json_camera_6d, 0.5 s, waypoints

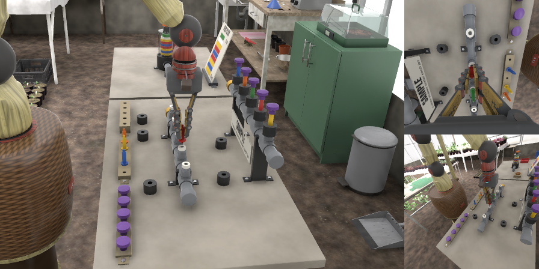R -55 -13 1221, -5 89 46, -99 3 -15, 10. Camera 697, 4 -89 -46
{"arm": {"position": [-0.055, -0.013, 1.221], "rotation": [0.145, 0.461, -0.875, -0.988, 0.026, -0.150], "gripper": 0.010}}

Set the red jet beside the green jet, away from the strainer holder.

{"arm": {"position": [-0.054, -0.007, 1.218], "rotation": [0.145, 0.462, -0.875, -0.988, 0.025, -0.151], "gripper": 0.006}}
